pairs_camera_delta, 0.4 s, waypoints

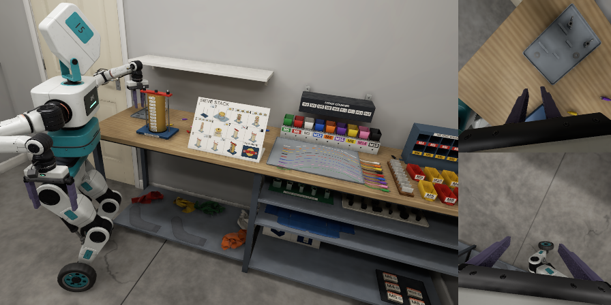R -649 200 1061, -7 88 46, -100 -7 -3, 128. L -595 -311 1877, -7 89 46, 78 -24 57, 32. Base. Camera 750, 7 -88 -46

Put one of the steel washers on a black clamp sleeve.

R: position x=+0 y=+0 z=+0 | L: position x=-44 y=+24 z=+98 rotation rx=-0.8 ry=+14.5 rz=+7.6 | base forward=+0 left=+0 turn_left=+0.0
